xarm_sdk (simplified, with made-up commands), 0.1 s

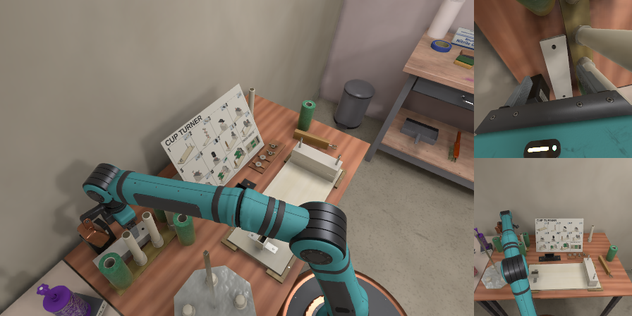R 842 42 102, 1 2 -100, -92 39 0, 88. Base. Camera 383 361 948, 19 -63 -76, -95 -31 2
arm.set_servo_cartesian([842.1, 42.4, 102.5, -179.8, 1.6, -113.2])
arm.set_gripper_position(678)
base.move(0.0, 0.0, 0.0)

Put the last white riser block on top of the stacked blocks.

arm.set_servo_cartesian([842.3, 42.9, 79.9, -179.8, 1.6, -113.2])
